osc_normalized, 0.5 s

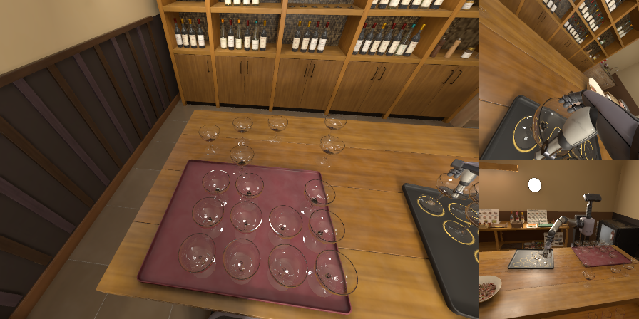R 542 -588 1041, -1 0 -100, 85 -52 -1, 81, tips 7 -9 103, 18 88 104, 3 89 103, -11 86 101. Base. Camera 131 7 1498, 68 9 -72, 13 -99 0

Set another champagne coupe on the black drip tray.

[-0.004, -0.003, -0.041, 0.000, 0.000, 0.000, -0.73, 0.004, -0.039, -0.007, 0.002, 0.011, -0.003, 0.000, 0.012, 0.003, -0.002, 0.015, -0.002, 0.000, 0.000, 0.000]
